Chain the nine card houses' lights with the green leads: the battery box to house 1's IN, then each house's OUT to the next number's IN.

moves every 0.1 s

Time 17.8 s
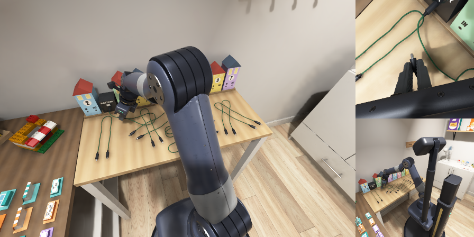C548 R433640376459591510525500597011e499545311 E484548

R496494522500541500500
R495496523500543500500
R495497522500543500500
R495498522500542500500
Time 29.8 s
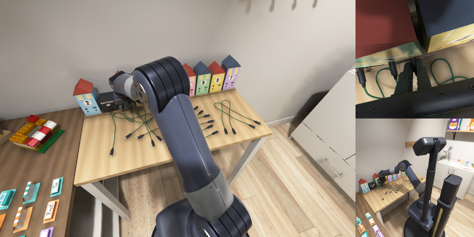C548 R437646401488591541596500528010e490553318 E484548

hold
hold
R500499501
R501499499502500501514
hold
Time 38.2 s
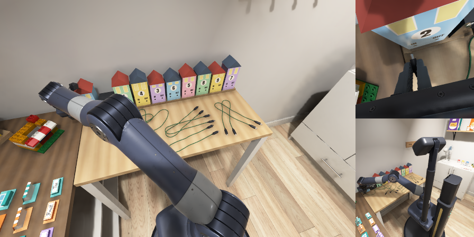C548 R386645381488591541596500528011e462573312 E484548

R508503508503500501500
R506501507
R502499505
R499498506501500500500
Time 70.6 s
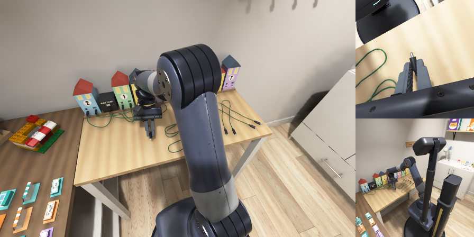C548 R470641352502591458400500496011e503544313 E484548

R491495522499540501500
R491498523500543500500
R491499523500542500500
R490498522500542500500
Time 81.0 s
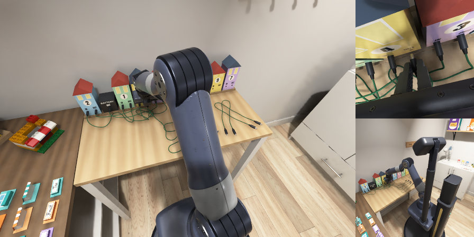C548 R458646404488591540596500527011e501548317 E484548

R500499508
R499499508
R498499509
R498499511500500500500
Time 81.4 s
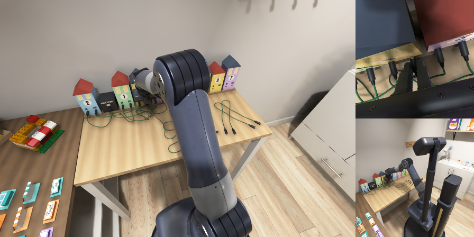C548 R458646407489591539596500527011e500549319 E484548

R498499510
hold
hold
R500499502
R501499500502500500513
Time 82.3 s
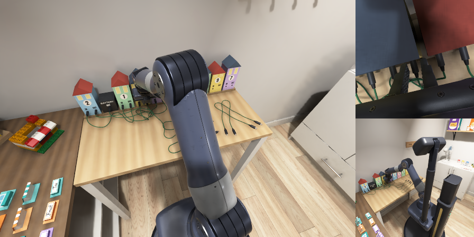C548 R458646408489591540596500527024e500550320 E484548

R502494496
R506489493500502500505
R518487490500507500500
R531486489500512500500
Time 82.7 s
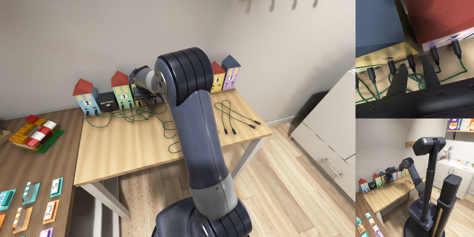C548 R461642405491591541597500523029e502547316 E484548

R546491490500519501500
R558497492500524500500
R563500494500526500500
R564500494500528500500
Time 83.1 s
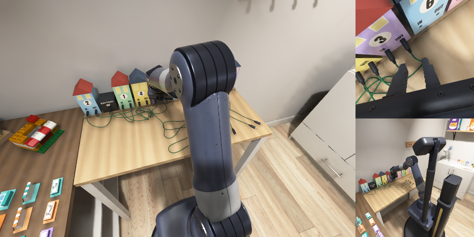C548 R484640402503591542600501491029e510542311 E484548

R564500494500528499503
R565501493500528499500
R565501493500528500500
R563502494500527500500
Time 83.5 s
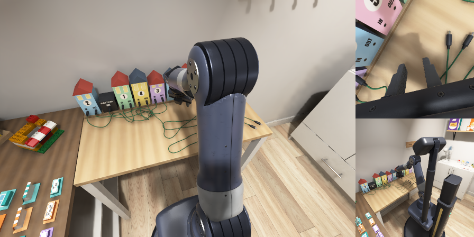C548 R511641399520591537587501451032e517540309 E484548

R553507495500523499500
R540513496500518499500
R523515497500510499500
R510514499500504499500
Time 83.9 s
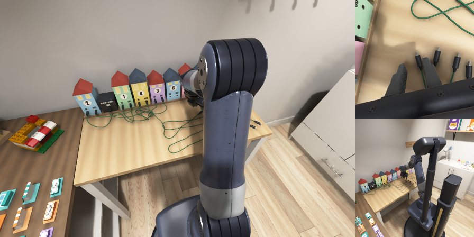C548 R528645397529591530572500430032e520541312 E484548

R503509499
hold
hold
R500499500
R501500500500500500490
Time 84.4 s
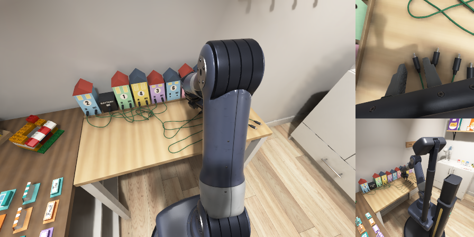C548 R529647397530590530571500430032e520542314 E484548

R502504500
R502508500500499500500
R502511500
R501512500500499500500
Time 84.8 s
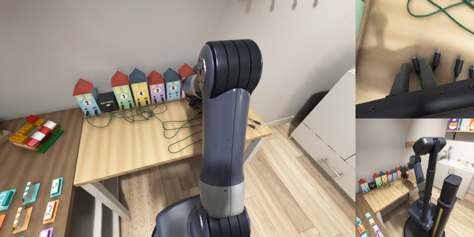C548 R530650397530591530572500430022e520543315 E484548

R501510500
R500507500
hold
R500501499
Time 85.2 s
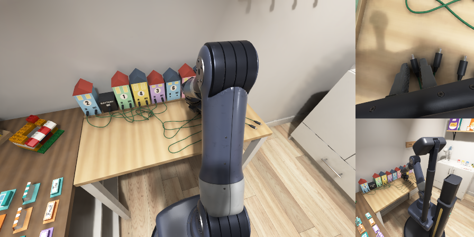C548 R530654397530591530572500431022e520544317 E484548

R500500499500500501478
hold
R500500500
hold
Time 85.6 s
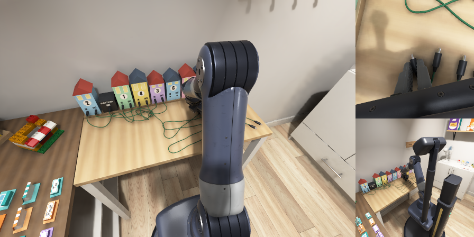C548 R530654397529591530572500431011e520544317 E484548

hold
hold
R500494500
R500486500
R499475501500497500500
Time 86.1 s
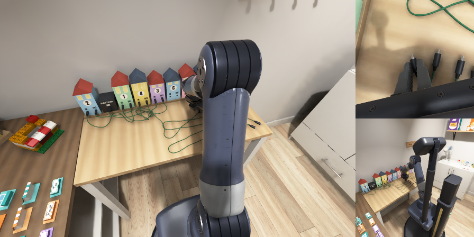C548 R530650397529591530572500431011e521543316 E484548

R496469504500493500500
R490473510500483500500
R483481517500472500500
R478490523500464500500
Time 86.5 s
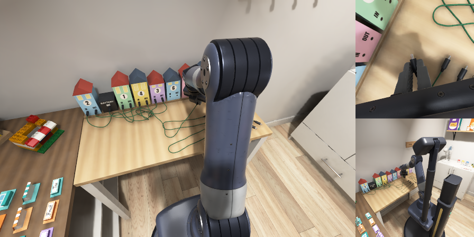C548 R524640403518591537590500457011e522540311 E484548

R475494526501458500500
R475497526501457500500
R477499525501461500500
R482505520501470500500
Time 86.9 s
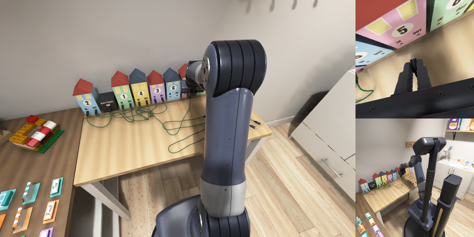C548 R514640414494591542599500514011e523543316 E484548

R487512515500480501500
R493515509500490501500
R498513505
R500507502
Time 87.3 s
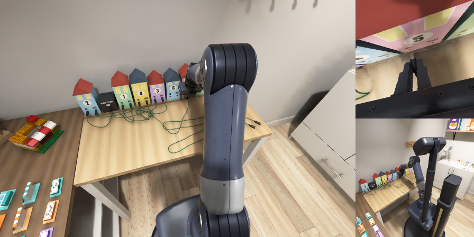C548 R511646418488591540596501527011e523547322 E484548

hold
R500499499
hold
hold
R500499502501499500500
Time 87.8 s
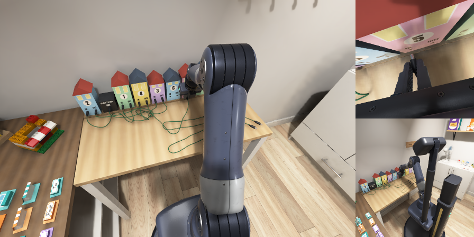C548 R511646418488591541596500527011e523547323 E484548

R499499505
R498500507501500500500
R498500508
R498499509
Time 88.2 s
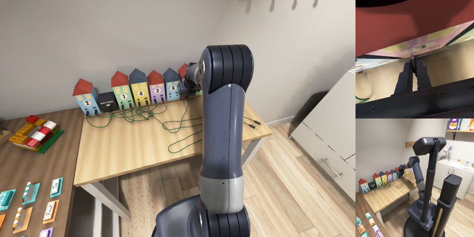C548 R510646421488590541596500527011e522548324 E484548

R497499510
R497499509
hold
hold
R499499502
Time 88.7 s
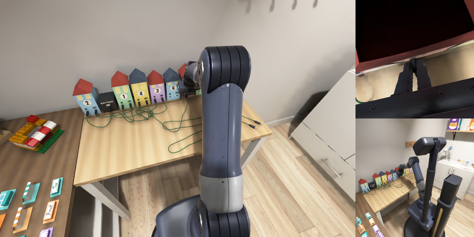C548 R510646423488591540596500527011e522549326 E484548

R500499500502500501513
R500499499
hold
R500500499500500500500
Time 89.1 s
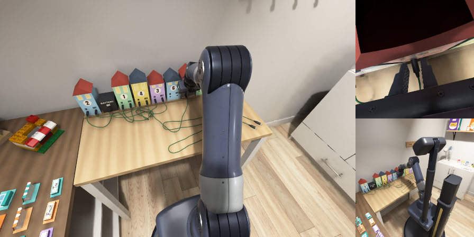C548 R510646422488590542596500527024e522549325 E484548

R501499499
R502495496
R503490492500502500504
R507486487500509500500
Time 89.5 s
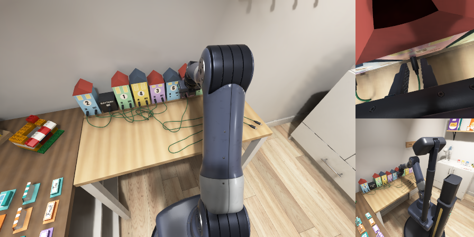C548 R510644421488590542597500526026e522548323 E484548

R512487481500517500503
R517491476500527500500
R521496474499535500500
R523499474499540500500
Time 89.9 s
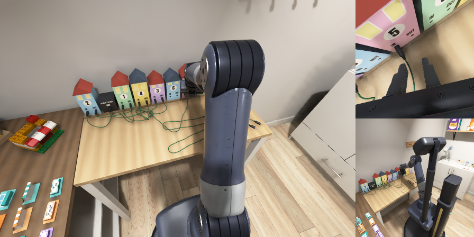C548 R517640412505590543599500489029e522542315 E484548

R523500474499542500500
R523501473499542500500
R524501473500542500503
R524501474500542500500
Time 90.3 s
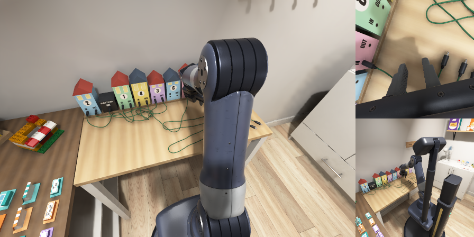C548 R527640400528590532575500433029e521540312 E484548

R522503474499541500500
R518508478499534500500
R514514484499525500500
R509515490500514500500
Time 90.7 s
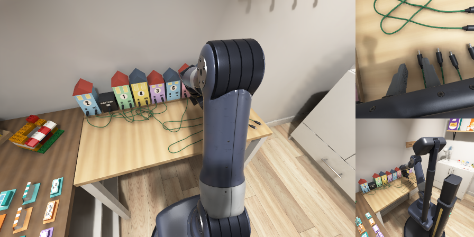C548 R535644391540591514533500406032e521542314 E484548

R504513496500506500500
R501507498
hold
hold
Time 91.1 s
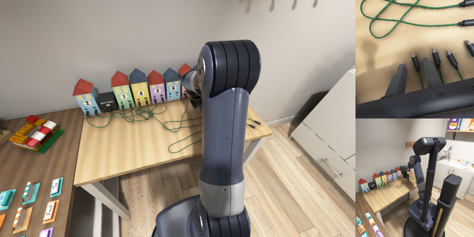C548 R536647390541591512528500404032e520543316 E484548

R500500500
R500500500500500500490
R501504500500499500500
R503508500500497500500
R503511500
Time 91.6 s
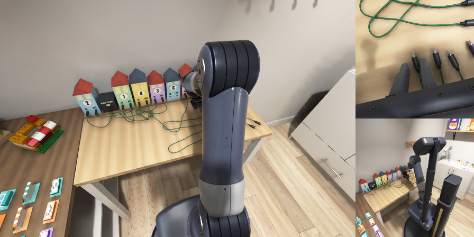C548 R536649390540591512530500405022e521543317 E484548

R502512501500498500500
R501511500
R501508499
R500504499
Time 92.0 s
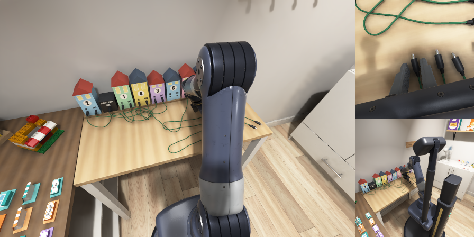C548 R537654391540591513531500405022e521545319 E484548

hold
R500501500500500501478
hold
hold
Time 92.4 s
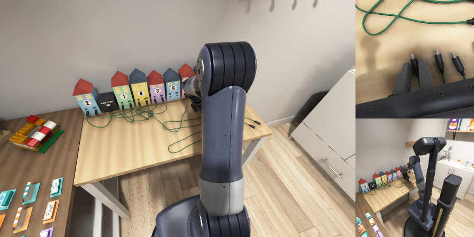C548 R537654391540591513531500405011e521545320 E484548

hold
hold
hold
R501495499
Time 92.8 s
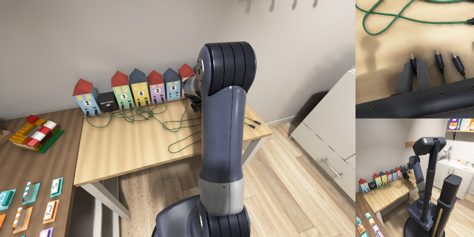C548 R537654391540591513532500405010e521545320 E484548

R500487500
R500476501501498500500
R498470503500494500500
R495473509500485500500
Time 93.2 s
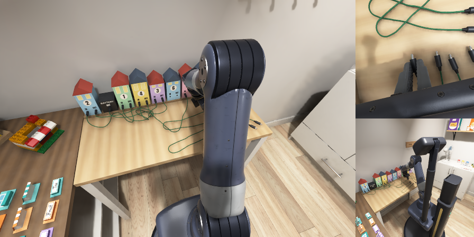C548 R536644392539591516538500407010e521542315 E484548

R491481516500475500500
R488489521500466500500
R487494525501461500500
R486497527501458500500
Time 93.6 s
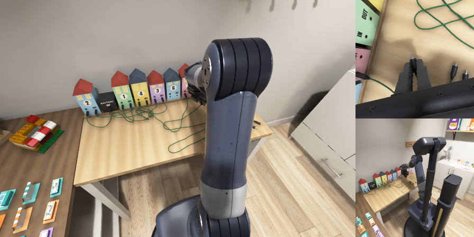C548 R531640402526591533579500438010e522540311 E484548

R485497527501457500500
R485497527501456500500
R486497526501457500500
R486499525501461500500
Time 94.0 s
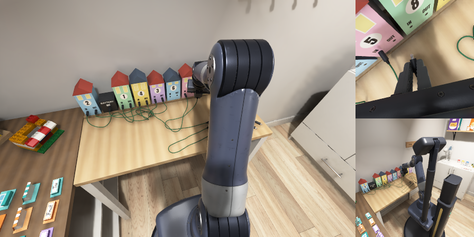C548 R524639413501591542600500497010e525542315 E484548

R488503522500466500500
R491510517500477500500
R495515512501487500500
R497514506501494500500
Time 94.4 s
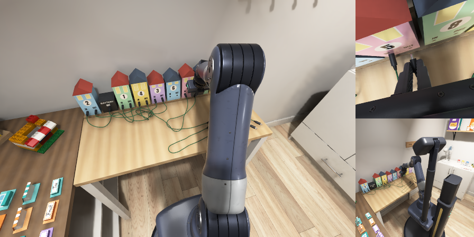C548 R521644420489591541596500527010e527547322 E484548

R499509502
R500504500
hold
hold
hold
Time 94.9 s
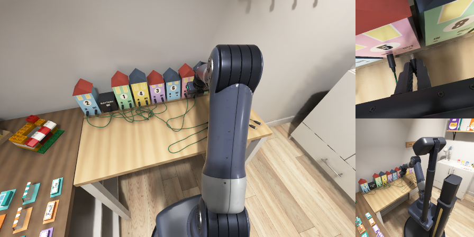C548 R521646420488591541596500527010e527548324 E484548

R500499503499500500500
R499499506
R498500508499500500500
R497499508
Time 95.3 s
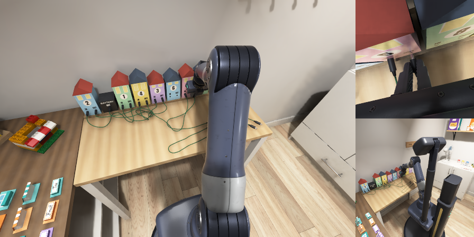C548 R520646423488591540596500527010e526549326 E484548

R497499510
R497499511
hold
R498499507
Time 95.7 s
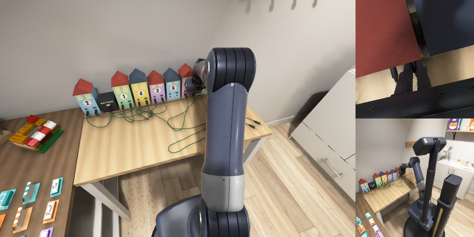C548 R519646425489592538596501527010e526551329 E484548

R499499504502500500500
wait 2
R500499502
R500499500502500500514
R500499499
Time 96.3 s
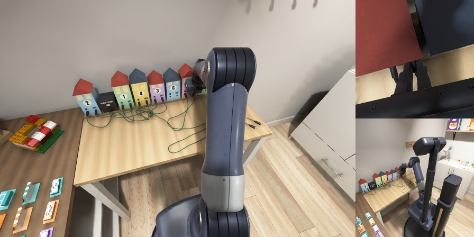C548 R519646425489591539596500527013e526551328 E484548

hold
hold
R501499499
R502494496500501500500
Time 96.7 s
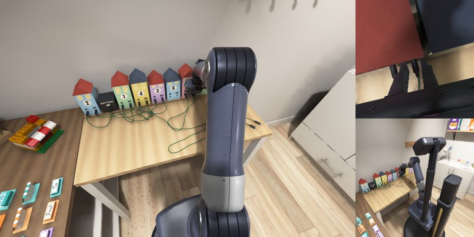C548 R519646425489591540596500527024e526551328 E484548

R503489491500503500504
R507486481500510500500
R511487472500520500505
R515491464500531500500
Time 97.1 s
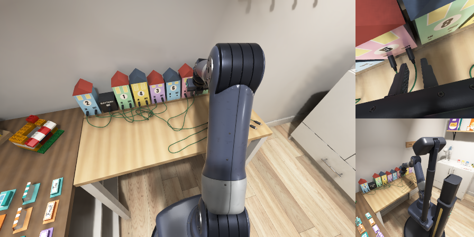C548 R522641418495591541599500512024e526545320 E484548

R519497458500539500506
R520500456500543500500
R519501456500544500500
R519501456500544500500
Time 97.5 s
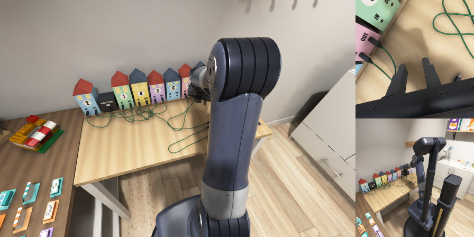C548 R530640400520591537588500453030e524539308 E484548

R520502457500544500500
R518506461499540500500
R515510467499533499500
R510515477499523499500
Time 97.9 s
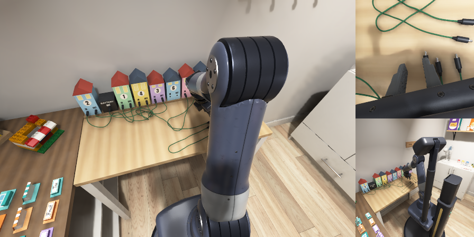C548 R538643383537591520547500412030e523537305 E484548

R505517488500512500500
R502511496500505500500
R501504499
hold
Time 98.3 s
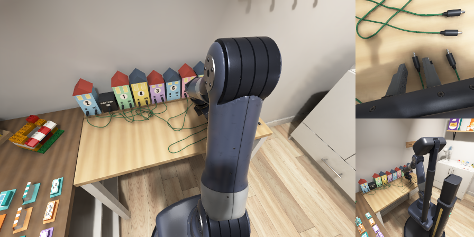C548 R539647380539591516537500407030e522538307 E484548

hold
R502502500500499500489
R503506501
R503511501
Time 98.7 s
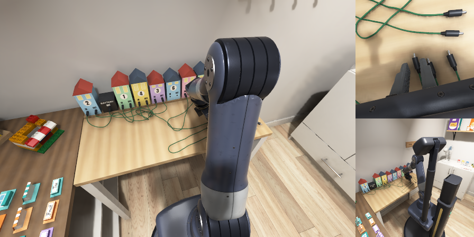C548 R539649380539591516538500407019e523539308 E484548

R502513500500499500500
R501511500
R501508500
R500504500
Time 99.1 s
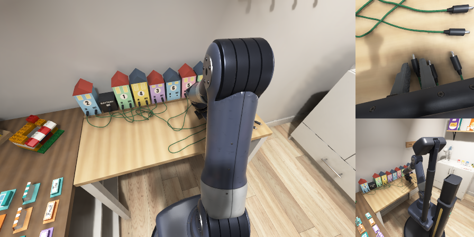C548 R540654380539591516539500408019e523540311 E484548

R500501499
R500500499500500500480
hold
hold
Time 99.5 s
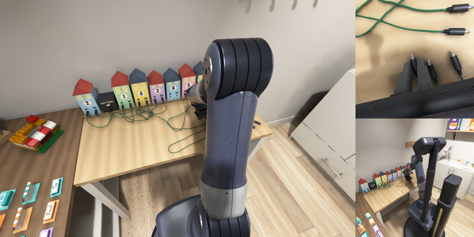C548 R540654380539591516538500408011e522540312 E484548

hold
hold
hold
R500495500
R500487500
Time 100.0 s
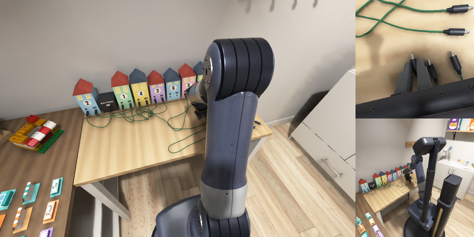C548 R540653380539591516539500408011e522540311 E484548

R498477501500498500500
R494471503500495500500
R484474510500486500500
R474481516500477500500
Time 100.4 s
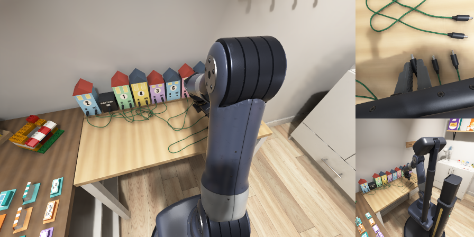C548 R535642384536591522552500415011e522537305 E484548

R463489523500468500500
R455495527500462501500
R452497529500460501500
R452497529501459501500
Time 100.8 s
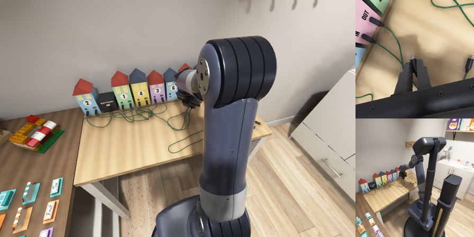C548 R516640395519591537590499456011e519537305 E484548

R453497529501459501500
R452497529501459500500
R457500526501463500500
R463504523500468501500
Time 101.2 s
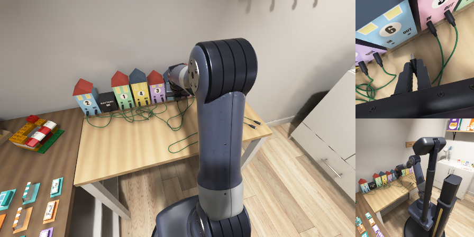C548 R496639407496591542599499512011e516541311 E484548

R474510518500478501500
R486514512500488501500
R494514507
R499509503
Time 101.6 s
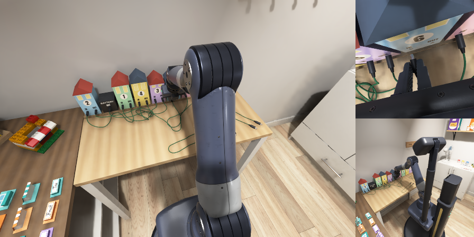C548 R490645412488591540596500527011e514545319 E484548

R500504500
R501501499
hold
hold
R500499503
